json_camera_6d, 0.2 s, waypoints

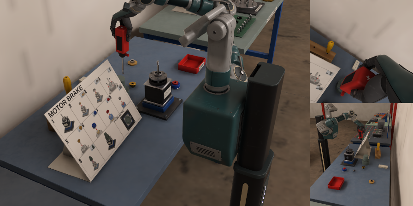R -132 -271 1589, 0 82 57, -86 -29 42, 35, tips 19 20 125, 26 70 125, 10 70 125, -10 42 56, -22 42 51. Base. Camera 1803, -2 -82 -57
{"arm": {"position": [-0.132, -0.271, 1.589], "rotation": [-0.511, 0.491, -0.705, -0.859, -0.291, 0.421], "gripper": 0.035, "thumb": [0.019, 0.020, 0.125], "index": [0.026, 0.070, 0.125], "middle": [0.010, 0.070, 0.125], "ring": [-0.010, 0.042, 0.056], "little": [-0.022, 0.042, 0.051]}, "base": [0.000, 0.000, 0.000]}

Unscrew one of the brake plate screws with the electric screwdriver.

{"arm": {"position": [-0.113, -0.234, 1.624], "rotation": [-0.519, 0.487, -0.702, -0.855, -0.294, 0.428], "gripper": 0.020, "thumb": [0.026, 0.079, 0.088], "index": [0.020, 0.038, 0.112], "middle": [0.005, 0.041, 0.110], "ring": [-0.010, 0.042, 0.056], "little": [-0.021, 0.042, 0.051]}, "base": [0.000, 0.000, -0.001]}
